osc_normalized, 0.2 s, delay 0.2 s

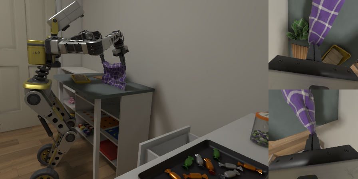R 526 -160 1014, 32 13 -94, 87 35 35, 3. L 414 117 1014, 32 13 -94, -87 -35 -35, 2. Base. Camera 161 -1490 1142, 32 92 -23, 95 -31 7

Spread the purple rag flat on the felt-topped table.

[-0.161, -0.063, -0.137, -0.034, 0.074, -0.001, 0.93, -0.157, -0.060, -0.140, -0.031, 0.072, 0.000, 1.00, 0.000, 0.000, 0.000]
